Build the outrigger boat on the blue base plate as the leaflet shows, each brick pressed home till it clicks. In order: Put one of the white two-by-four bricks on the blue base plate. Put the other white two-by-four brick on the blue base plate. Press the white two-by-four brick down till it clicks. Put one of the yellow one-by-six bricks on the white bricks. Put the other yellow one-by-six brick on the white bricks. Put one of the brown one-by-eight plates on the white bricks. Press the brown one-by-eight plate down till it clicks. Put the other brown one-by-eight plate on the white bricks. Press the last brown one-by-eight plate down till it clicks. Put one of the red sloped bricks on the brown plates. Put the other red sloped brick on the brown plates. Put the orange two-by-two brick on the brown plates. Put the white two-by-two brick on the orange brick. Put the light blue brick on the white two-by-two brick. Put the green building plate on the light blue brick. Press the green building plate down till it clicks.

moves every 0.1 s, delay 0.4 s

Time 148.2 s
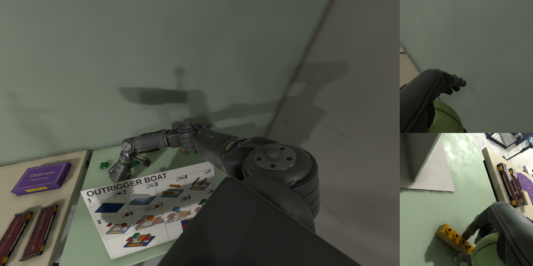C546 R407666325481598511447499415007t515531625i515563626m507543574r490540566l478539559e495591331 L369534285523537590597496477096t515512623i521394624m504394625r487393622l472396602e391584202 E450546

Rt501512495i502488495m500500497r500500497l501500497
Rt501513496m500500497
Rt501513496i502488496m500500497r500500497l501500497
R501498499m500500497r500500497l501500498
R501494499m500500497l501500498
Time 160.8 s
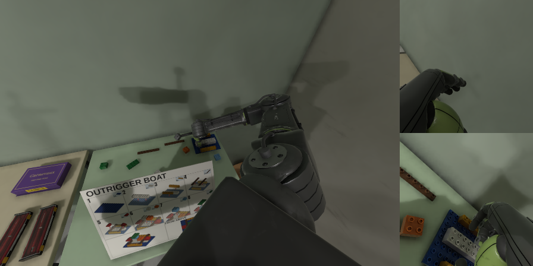C546 R493653381512599503476500597023t517521607i517574608m506543574r490540566l479539560e562572343 L369534285523537590597496477096t515512623i521394624m504394625r487393622l472396602e390584202 E450546

R478502504500500502500t501502500m500500501r500500501l500500501
R478501504500499503500i500497499r500501500l500500499
R477502505500499503500t500509497i501491496m500500497r500500497l500500497
R477503505t500501500i501498499m500500499r500500499l500500499
R478503504500499502500i500502501m500500501r500500501l500500501
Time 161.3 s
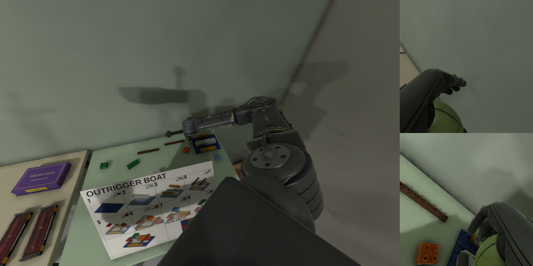C546 R481654384508600502475500597017t517524606i517568608m506544574r490540566l479539560e553576345 L369534285523537590597496477096t515512623i521394624m504394625r487393622l472396602e390584202 E450546

R479504504499499503500t500497502i499505502m500500502
R479506504499499503500
R481507504500499503500
R484507503500500503500
R490507501500500502500
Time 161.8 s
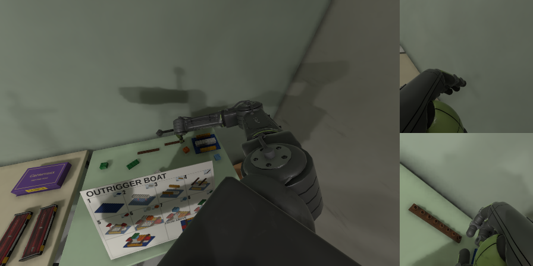C546 R468657387504600500474501597013t517527606i518566607m506543574r490540566l478539559e543580346 L369535285523537590597496477096t515512623i521394624m504394625r487393622l472396602e390584202 E450546

R495506500500499502500
R499504500
R500500500
hold
R500498499
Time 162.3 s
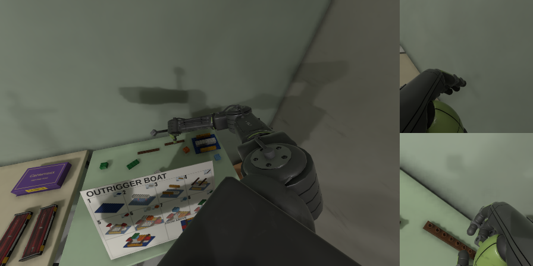C546 R461661389500600499473501596014t517526607i517567608m506543574r490540566l478539560e537584345 L369535285523537590597496477096t515512623i521394624m504394625r487393622l472396602e390584202 E450546

R500500499
R499510502e490503500
R499520506501501499500
R499522505
R500519502
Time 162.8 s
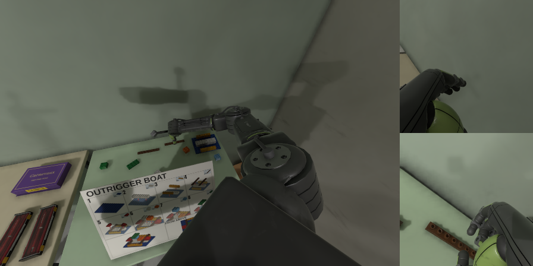C546 R460662389499600499472500596014t517526607i517567608m506543574r490540566l478539560e537585345 L369534285523537590597496477096t515512623i521394624m504394625r487393622l472396602e390584202 E450546

R500513500
R500508499
R501503499
hold
hold
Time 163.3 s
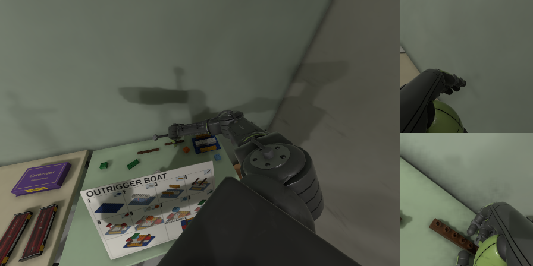C546 R460672391500600500473500596014t517526607i517567608m506543574r490540566l478539560e531589343 L369534285523537590597496477096t515512623i521394624m504394625r487393622l472396602e390584202 E450546

Rt500505500i500495501
hold
hold
Rt500502500i500495500
Ri501495500
Rt500502500i501495500
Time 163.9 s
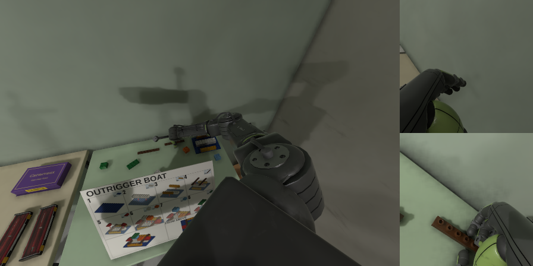C546 R460673391500600500473500596009t517530607i518564608m506543574r490540566l478539560e531590343 L369534285523537590597496477096t515512623i521394624m504394625r487393622l472396602e390584202 E450546

Rt500501500i500499500
Rt500501499i500498499r500500499l501500499
Rt501503498i501496498m500500497r500500497l501500497
Rt501505497i501495497
R500500499m500500497r500500497
Rt501506497i501493497m500500497r500500497l501500497
Rm500500497
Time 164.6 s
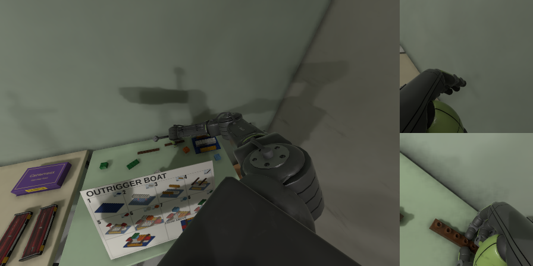C546 R460673391500600500473500596004t517532606i518559608m506543573r490540565l479539559e531590343 L369534285523537590597496477096t515512623i521394624m504394625r487393622l472396602e390584202 E450546

Rt500505498m500500497r500500497
Rm500500497r500500497l500500498
hold
Rm500500497r500501497l500501498
hold
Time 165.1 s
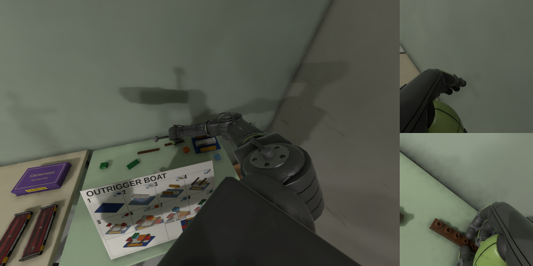C546 R460673391500600500473500596004t518533606i519559608m506544569r490540561l479539555e530590343 L369534285523537590597496477096t515512623i521394624m504394625r487393622l472396602e390584202 E450546

hold
Rm500501498r500501499l500501499
R501499499
R501497499
R501493499m500501499r499501499l500501499
R500487499
R500484499
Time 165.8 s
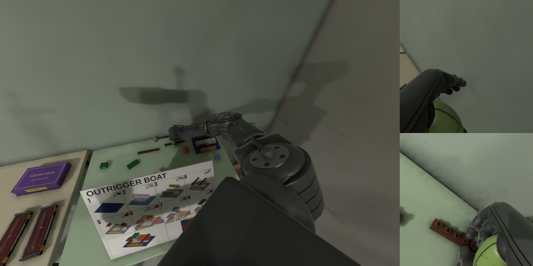C546 R460673391500600500473500596004t518533606i519559608m506544564r490541557l479541552e531590343 L369534285523537590597496477096t515512623i521394624m504394625r487393622l472396602e390584202 E450546

R501482500
R501482499
R500488499
hold
hold
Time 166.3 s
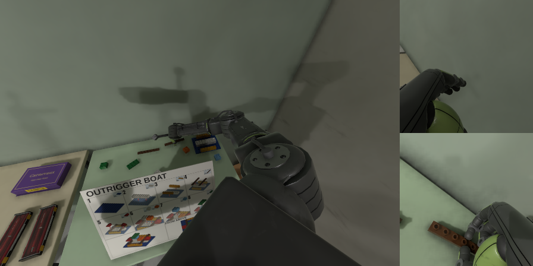C546 R460668391500600500473500596004t518533607i519559608m506545562r490542556l478542551e533587344 L369534285523537590597496477096t515512623i521394624m504394625r487393622l472396602e390584202 E450546

hold
R502493491499494501500
R505487480499487501500
R510483466498482501500
R513483454497480501500e533482502
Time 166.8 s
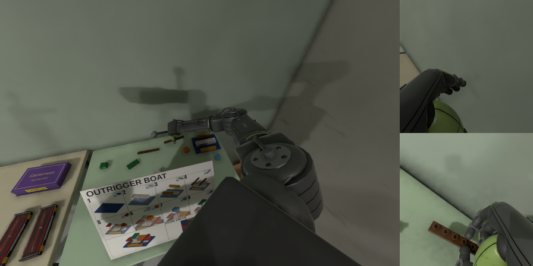C546 R460665391500600500473500596004t518533607i519559608m506545562r490542556l478542551e534586344 L369534285523537590597496477096t515512623i521394624m504394625r487393622l472396602e390584202 E450546

R517485450497478500500e534481500
R519486452497476500500e533481498
R523488458497474501500e534479496
R527490467496472500500
R527494482496474500500
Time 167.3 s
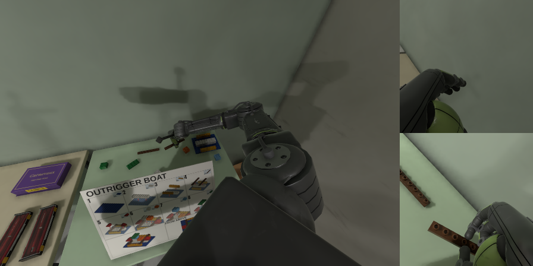C546 R465657373499600497443502582004t518533607i519559608m506545562r490542556l478542551e550578345 L369534285523537590597496477096t515512623i521394624m504394625r487393622l472396602e390584202 E450546

R525496495496476500500
R524498504497478499500
R521499512498482500500
R519501517498484500500
R517501518498484499500
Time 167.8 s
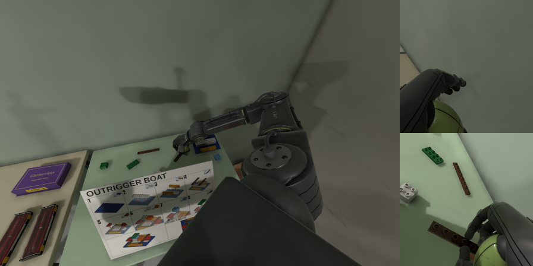C546 R478653359501600492411505546004t518533607i519559608m506545562r490542556l478542551e565567343 L369535285523537590597496477096t515512623i521394624m504394625r487393622l472396602e390584202 E450546

R517502522498483499500
R518504529498482499500
R518506534498482499500
R516507535499481499500
R514508534499482500500
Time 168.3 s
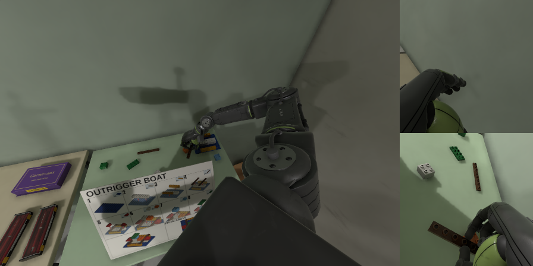C546 R489654369506599490402507516004t518533607i519559608m506545562r490542556l478542551e567565342 L369535285523537590597496477096t515512623i521394624m504394625r487393622l472396602e390584202 E450546

R509509526499485500500
R506508515500488499500
R503504506
hold
hold
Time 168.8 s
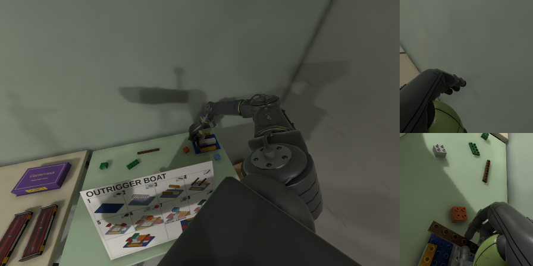C546 R497660387510599489402507481004t518533607i519559608m506545562r490542556l478542551e554575345 L369535285523537590597496477096t515512623i521394624m504394625r487393622l472396602e390584201 E450546

hold
hold
R501499499
R503504497501499501500
R505509496501499503500
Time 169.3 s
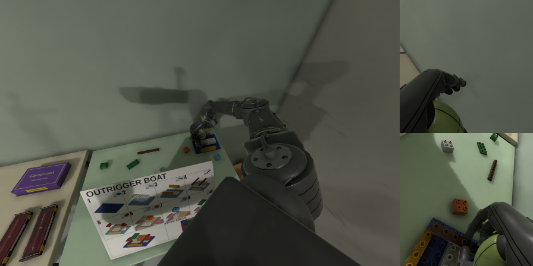C546 R498660388511599490403508478004t518533607i519559608m506545562r490542556l478542551e550577346 L369535285523537590597496477096t515512623i521394624m504394625r487393622l472396602e390584202 E450546

R504509497
R501507498
R499504498
R500502499
R500501499
hold
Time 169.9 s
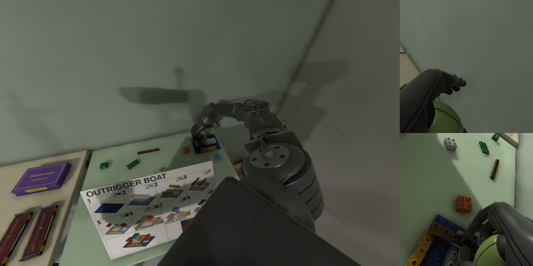C546 R499664388508599491403506478004t518533607i519559608m506545562r490542556l478542551e550579345 L369535285523537590597496477096t515512623i521394624m504394625r487393622l472396602e390584202 E450546

R500501498
hold
hold
R500500498500498500500
R500500498500497500500
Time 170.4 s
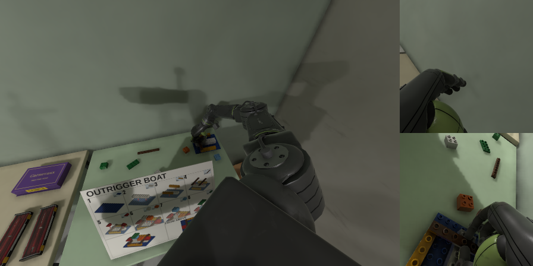C546 R499665388508599491403506478004t518533606i519559608m506545562r490542556l478542551e550580345 L369535285523537590597496477096t515512623i521394624m504394625r487393622l472396602e390584202 E450546

hold
hold
hold
R501499498t500503499i500496498
R502498498t501500500i500499500
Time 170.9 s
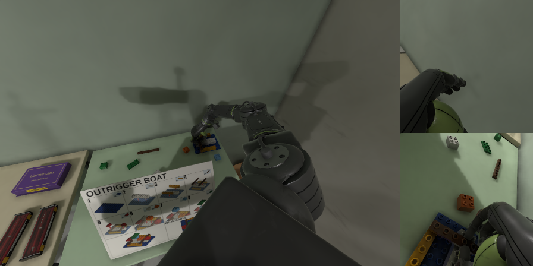C546 R499665388508599491403506476004t518533606i519559608m506545562r490542556l478542551e549580345 L369535285523537590597496477096t515512623i521394624m504394625r487393622l472396602e390584202 E450546

R502498499t500498500i500502500
R502497499t500495501i500505500
R501494499t499492500i499509500m500499503r500499502l500499501
R501492499t499495500m500499506r501497503l501497503
R498492498t499498499r500499506l500499504
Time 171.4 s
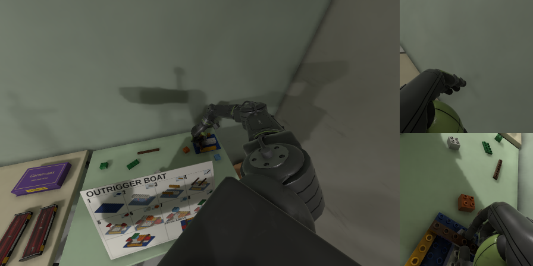C546 R500665388508599491403506475006t518532607i518560608m506545562r490542556l478542551e550580345 L369535285523537590597496477096t515512623i521394624m504394625r487393622l472396602e390584202 E450546

R495493497m500500506l500499503
R491496497m500500506r500500504l501499506
R489499496m500499505r500500502
R492501496r500500502
R496502497r500500502
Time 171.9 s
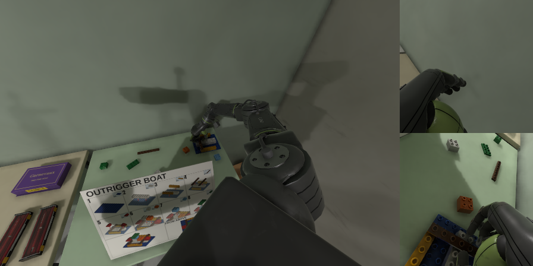C546 R499663388508599491403506475015t517526606i517568608m506544569r490540561l478540554e551578345 L369535285523537590597496477096t515512623i521394624m504394625r487393622l472396602e390584202 E450546

R499504498m500500501r500500502
R500506499r500500502
R501507499
R501508498
R501509498
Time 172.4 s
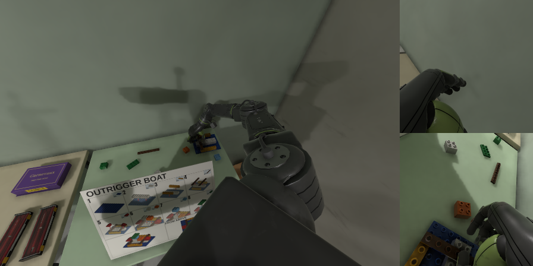C546 R495664387508599491403506475015t517526606i517568608m506543574r490540565l479539559e549579345 L369535285523537590597496477096t515512623i521394624m504394625r487393622l472396602e390584202 E450546

R502510498t501499503
Rt500499503
R501507497
R500499496t499497505
R500489496
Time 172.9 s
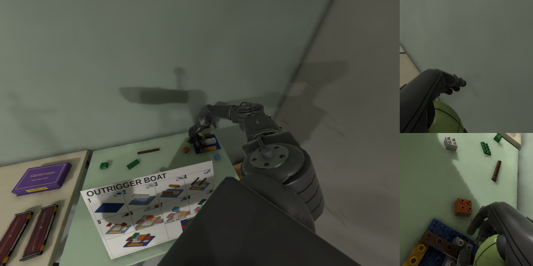C546 R495666388508599492403506476013t518528603i517568608m506543574r490540566l479539559e547581346 L369535285523537590597496477096t515512623i521394624m504394625r487393622l472396602e390584202 E450546

R501479497t500497505
R501473498t500499501
R501481498t501501499
hold
Rt500501498
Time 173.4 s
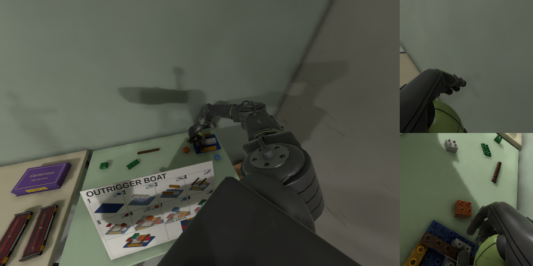C546 R495660386509599491403506475016t517525608i517568608m506543574r490540566l479539559e550578345 L369535285523537590597496477096t515512623i521394624m504394625r487393622l472396602e390584201 E450546

R499499499
R499497499500501500500
R496491498501507500500
R490485496501514500500
R477481493502520501500
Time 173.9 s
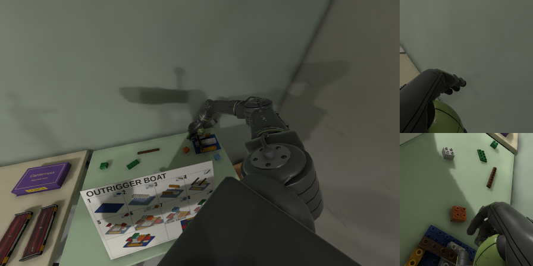C546 R495657387508599491403506475015t517526606i517568608m506543574r490540566l479539559e552576345 L369535285523537590597496477096t515512623i521394624m504394625r487393622l472396602e390584202 E450546

R466480491502525501500e507484502
R460484490502526501500
R457488490502525501500
R456492489502524501500
R458495490502523500500
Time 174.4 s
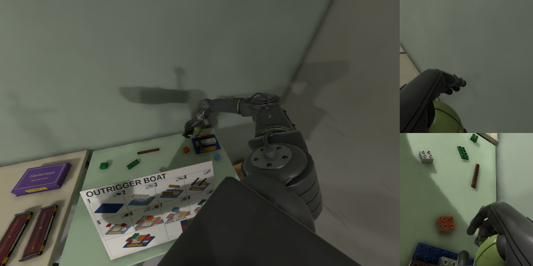C546 R485650385505599491400506504015t517526606i517568608m506543574r490540566l479539559e558570345 L369534285523537590597496477096t515512623i521394624m504394625r487393622l472396602e390584202 E450546

R458498490502522500500e475505505
R455500489503523500500e468513504
R453503489503525500500
R451505490503526501500
R451509490503527501500
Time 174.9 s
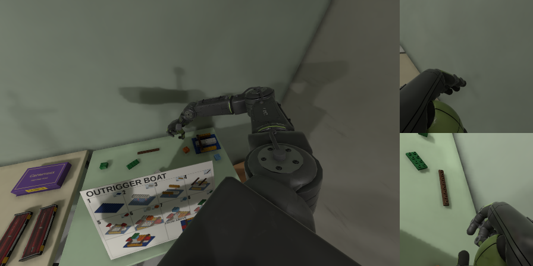C546 R462647379501600492411505546015t517526606i517568608m506543574r490540566l479539559e549568348 L369534285523537590597496477096t515512623i521394624m504394625r487393622l472396602e390584202 E450546

R453513489503527500500
R457516490503526499500
R464518492503525499500
R474518494503522500500
R486516496502517500500e465510483
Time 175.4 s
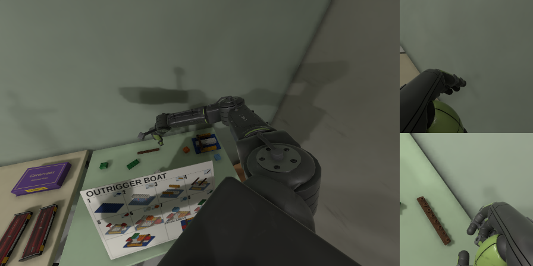C546 R434653373498600496446503584015t517526606i517568608m506543574r490540566l479539559e524579347 L369534285523537590597496477096t515512623i521394624m504394625r487393622l472396602e390584202 E450546

R494512498501511500500
R499504500501505500500
hold
hold
hold
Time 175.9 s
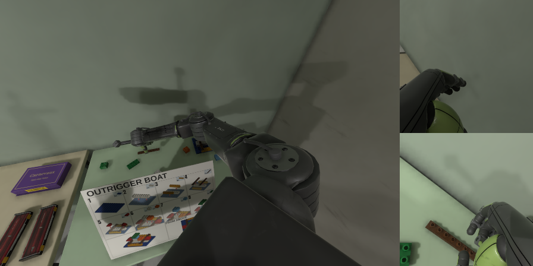C546 R424661371499600499474501597015t517526606i517568608m506543574r490540566l479539559e503586338 L369534285523537590597496477096t515512623i521394624m504394625r487393622l472396602e391584202 E450546

hold
hold
R501499500
R502499500
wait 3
R500511503
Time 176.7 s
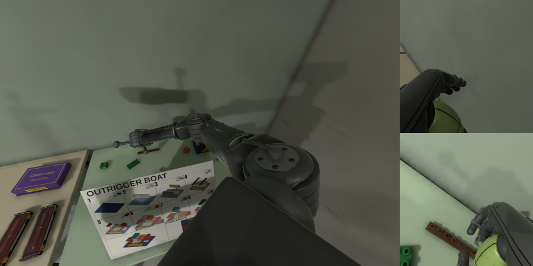C546 R424662371499600499475501597015t517526606i517568608m506543574r490540566l479539559e503586337 L369534285523537590597496477096t515512623i521394624m504394625r487393622l472396602e391584202 E450546

R499521506500501500500
R499523505
R499518503501500500500
R500513501
R501508499
R502504499
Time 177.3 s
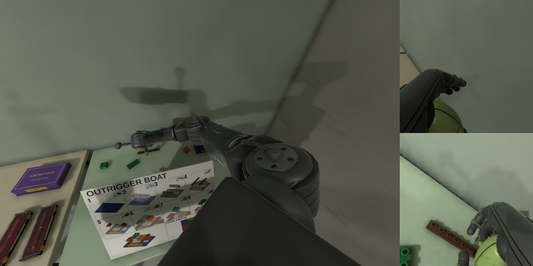C546 R423668373499600499476501597015t517526606i517568608m506543574r490540566l479539559e499590334 L369534285523537590597496477096t515512623i521394624m504394625r487393622l472396602e391584202 E450546

hold
Ri500499500
hold
Rt500504500i500495500
hold
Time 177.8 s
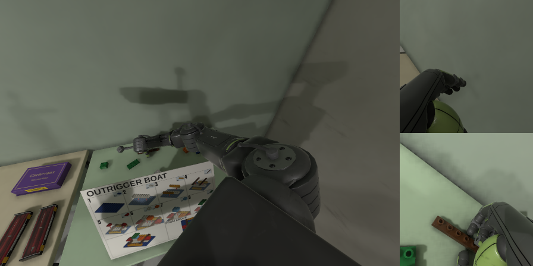C546 R423674374499600500476500597015t517526606i517568608m506543574r490540566l479539559e497592331 L369534285523537590597496477096t515512623i521394624m504394625r487393622l472396602e391584202 E450546

Rt500504500i500495500
Ri501495500
Rt500502500
Rt500502500i500496500
Rt500503500i500496500
Rt501499500i499500500
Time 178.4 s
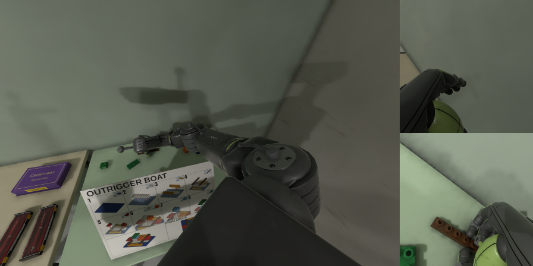C546 R423674374499600499476500597007t517530606i518562607m506543574r490540566l479539559e497592331 L369534285523537590597496477096t515512623i521394624m504394625r487393622l472396602e391584202 E450546

Rt501501499i500498499m500500499r500500499l500501499
Rt501504498i501496498m500500497r500500497l500500498
Rt501506498i501495498l501500497
Rt500506498i501494498m500500497r500500497l501500497
Rm500500497r500500497
R500496500m500500497r500500497l500500498
R501492500m500500497r500500497l500500498
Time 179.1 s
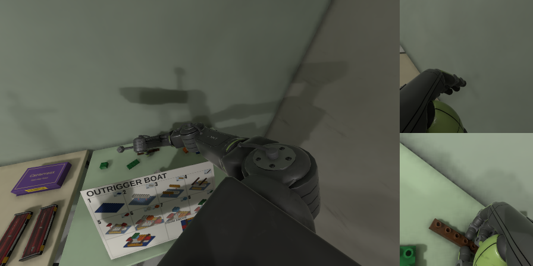C546 R423674374499600499476500597004t518532606i518559607m506543572r490540564l479539558e497592331 L369534285523537590597496477096t515512623i521394624m504394625r487393622l472396602e391584202 E450546

R501488500
R501485499i501493496m500500497r500501497l500501498
R501482499
R501482499m500500497r500501498l500501498
R502488500
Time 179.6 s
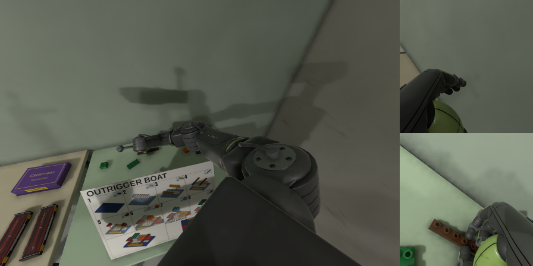C546 R423672374499600499476500597004t518533606i518559608m506543568r490540560l479539554e498591332 L369534285523537590597496477096t515512623i521394624m504394625r487393622l472396602e391584202 E450546

Rm500501498r500501499l500501499
hold
hold
R507494501499507500500m500501499r499501499l500501499
R516489502499515501500e504494505
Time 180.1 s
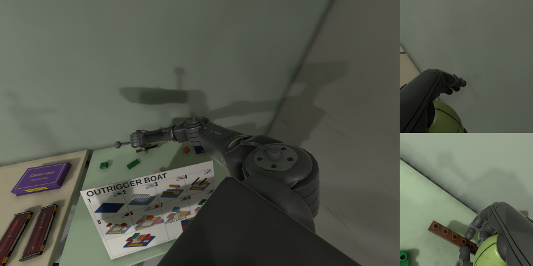C546 R423665374499600500476500597004t518533607i518559608m506544564r490541557l478541552e501589335 L369534285523537590597496477096t515512623i521394624m504394625r487393622l472396602e391584202 E450546

R532487506498521502500
R546488508498524502500
R554490510498524502500
R556492510498523502500
R557493510498522502500e537494511
R557494510499521502500
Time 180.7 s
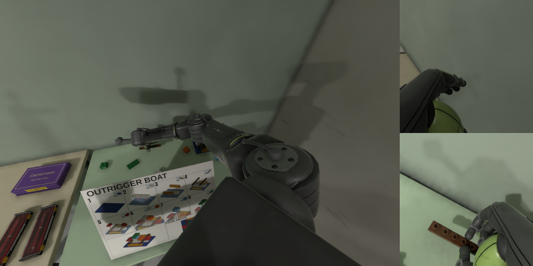C546 R436661376497600498505503600004t518533607i518559608m506545563r490542556l478542551e509587340 L369534285523537590597496477096t515512623i521394624m504394625r487393622l472396602e391584202 E450546

R557496510499521502500
R556497510499521502500
R557497510499521502500
R557497509499521502500
R557498510500521502500e534489499
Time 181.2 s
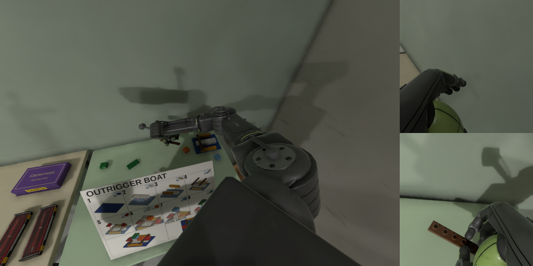C546 R463657381492600498541505591004t518533607i518559608m506545563r490542556l478542551e530584345 L369534285523537590597496477096t515512623i521394624m504394625r487393622l472396602e390584202 E450546

R556500510500521502500e529488499
R555501509500522502500
R554502508501523502500
R548504507501522502500
R540506506501521502500
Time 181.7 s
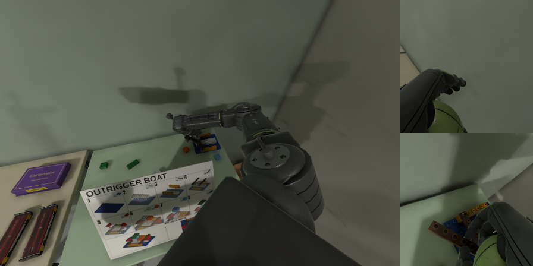C546 R493657388487599501573509568004t518533607i518559608m506545563r490542556l478542551e550579345 L369534285523537590597496477096t515512623i521394624m504394625r487393622l472396602e390584202 E450546

R526506504501518502500
R513505501501513501500
R505503499500507500500
hold
hold
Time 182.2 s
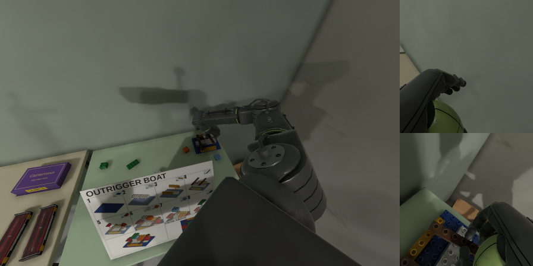C546 R519659393485598508594512533004t518533607i518559608m506545563r490542556l478542551e560576343 L369534285523537590597496477096t515512623i521394624m504394625r487393622l472396602e390584202 E450546

hold
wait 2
R499498499
hold
R499498498
Rt499505497r500501500
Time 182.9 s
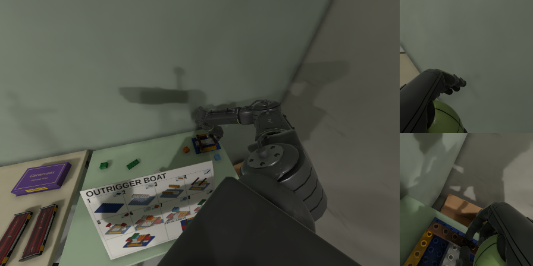C546 R521661393485598509596513524004t518533607i518559608m506545563r490542556l478542551e559577343 L369534285523537590597496477096t515512623i521394624m504394625r487393622l472396602e390584202 E450546

R500498499
R500499499
R498502499499500500500
R496506499498501499500
R496507500
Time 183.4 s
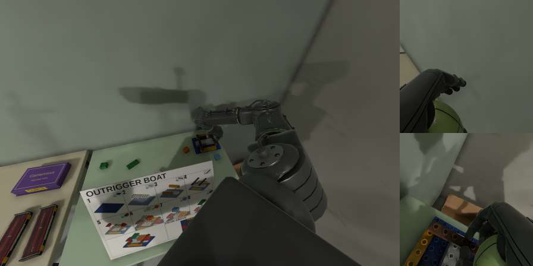C546 R520661393485598509596512524004t517533607i518559608m506545563r490543556l478542551e559577343 L369534285523537590597496477096t515512623i521394624m504394625r487393622l472396602e390584202 E450546

R498507500500500499500
R501504499
R500502498
R500501498
hold
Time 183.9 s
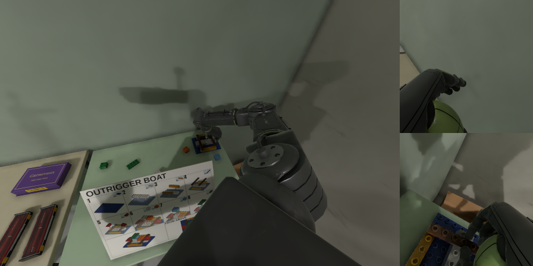C546 R519665393486599508597512523004t517533607i518559608m506545563r490543556l478542551e556580343 L369534285523537590597496477096t515512623i521394624m504394625r487393622l472396602e390584202 E450546

R501500499
hold
hold
hold
R501499499500502500500
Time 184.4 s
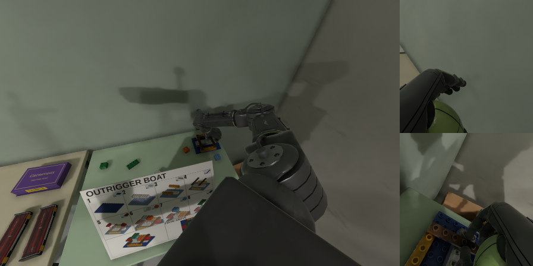C546 R519665393486599508597512523004t517533607i518559608m506545563r490543556l478542551e555580343 L369534285523537590597496477096t515512623i521394624m504394625r487393622l472396602e390584202 E450546

R502500500500504500500
hold
hold
hold
R500498499t500503498i501496498
R499498498t500501500i500499500
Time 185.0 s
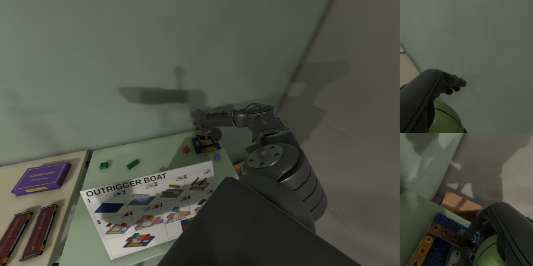C546 R520666393487599508597512520005t517533607i518559608m506545563r490543556l478542551e555581343 L369534285523537590597496477096t515512623i521394624m504394625r487393622l472396602e390584202 E450546

R499497498t500498500i500502500
R498496499t500495500i499504500
R498494499t500493500i499509500m500499503r500499502l500499501
R499493499t500495500i499507500m500499506r500500504l501497503
R502493499r500499504l500499504
R506494499500501500500m500500506r500497504l500499503
R510497499m500500505r500497504l501499506
